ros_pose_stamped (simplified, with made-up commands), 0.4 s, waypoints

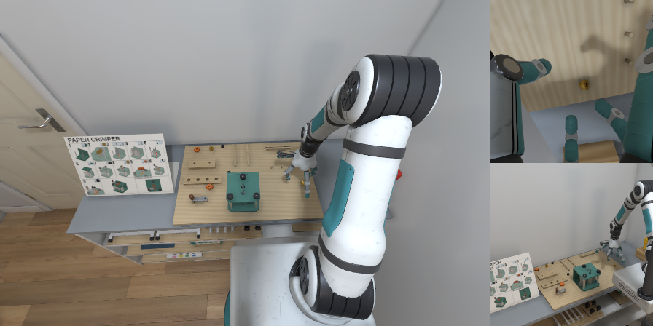R 506 -79 143, 0 0 -100, 38 -93 0, 73, tips 0 -51 147, 113 -37 129, 24 33 147, -24 33 147, -112 -37 129. Base. Camera 16 183 905, 59 -3 -81, -5 -100 0
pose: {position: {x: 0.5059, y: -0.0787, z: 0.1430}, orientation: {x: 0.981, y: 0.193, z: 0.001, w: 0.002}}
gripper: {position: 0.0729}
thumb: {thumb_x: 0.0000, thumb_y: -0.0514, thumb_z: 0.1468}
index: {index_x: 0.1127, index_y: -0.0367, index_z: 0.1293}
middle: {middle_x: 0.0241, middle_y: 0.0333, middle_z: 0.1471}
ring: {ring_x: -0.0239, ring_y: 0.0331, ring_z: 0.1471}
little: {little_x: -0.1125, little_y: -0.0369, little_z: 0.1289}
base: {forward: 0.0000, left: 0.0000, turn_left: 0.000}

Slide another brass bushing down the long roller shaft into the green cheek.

pose: {position: {x: 0.5239, y: -0.1356, z: 0.0919}, orientation: {x: 0.959, y: 0.283, z: -0.001, w: -0.002}}
gripper: {position: 0.0457}
thumb: {thumb_x: 0.0000, thumb_y: -0.0339, thumb_z: 0.1464}
index: {index_x: 0.1121, index_y: -0.0367, index_z: 0.1296}
middle: {middle_x: 0.0171, middle_y: 0.0233, middle_z: 0.1471}
ring: {ring_x: -0.0169, ring_y: 0.0236, ring_z: 0.1471}
little: {little_x: -0.1124, little_y: -0.0368, little_z: 0.1294}
base: {forward: 0.0001, left: 0.0000, turn_left: 0.000}
